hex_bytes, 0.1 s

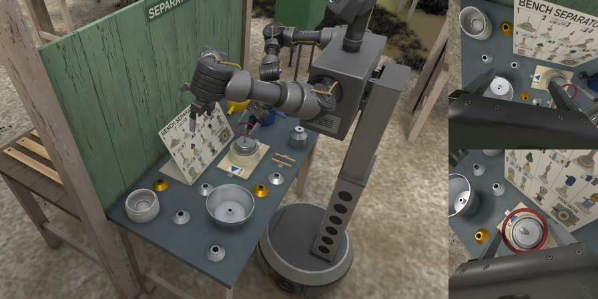R 108 992 1212, -53 81 -25, -42 0 91, 94. L -90 826 1046, -15 99 9, 52 0 86, 110. Base. Camera 1194, 0 69 73, 100 0 0

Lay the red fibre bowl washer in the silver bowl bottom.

76D8028C58008008002A9800800800800800800000800800800
